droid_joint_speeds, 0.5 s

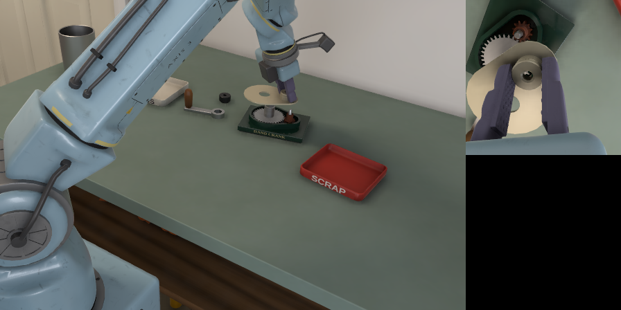R joints 36 42 45 100 -75 52 -119, 633 -94 104, 30 -19 -93, -55 -83 0, 25. Torso joints 490. Base. Camera -187 -410 527, 73 39 -55, 50 -86 6

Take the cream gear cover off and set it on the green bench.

[0.05, -0.09, -0.11, 0.58, -0.37, -0.39, 0.72, 1.00, 0.000, 0.000, 0.000, 0.000]
